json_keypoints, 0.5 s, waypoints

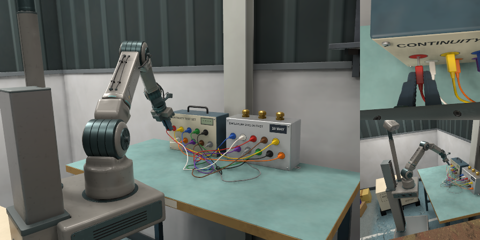R 616 422 127, 48 11 -87, 21 -98 0, 11. Base. Camera -335 -818 450, 63 76 -18, 77 -64 -4
{"arm": {"points": [558.6, 409.5, 231.9, 613.0, 437.3, 127.5, 619.5, 407.2, 127.3]}, "base": [0.0, 0.0, 0.000]}

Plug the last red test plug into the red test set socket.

{"arm": {"points": [567.4, 410.2, 231.2, 623.7, 433.2, 127.2, 627.9, 413.4, 127.1]}}
